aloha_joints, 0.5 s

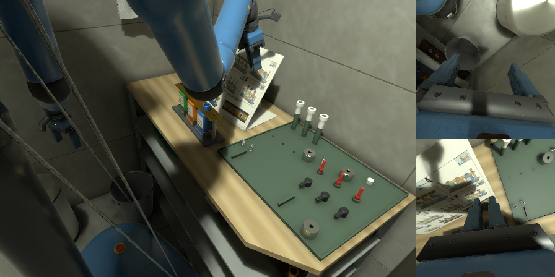R joints -22 31 90 -16 -107 -135, 620 -63 971, 30 -17 -94, -49 -87 0, 17. L joints 78 -3 71 0 -68 -60, 144 510 607, 0 0 -100, -30 95 0, 94. Torso joints 682. Base. Camera -111 -480 1290, 61 51 -61, 66 -75 2
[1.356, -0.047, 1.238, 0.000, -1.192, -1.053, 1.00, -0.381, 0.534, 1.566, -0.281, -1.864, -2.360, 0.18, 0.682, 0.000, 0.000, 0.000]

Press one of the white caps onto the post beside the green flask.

[1.357, -0.046, 1.237, 0.000, -1.192, -1.054, 1.00, -0.629, 0.545, 1.404, -0.284, -1.741, -2.239, 0.09, 0.682, 0.000, 0.000, 0.000]
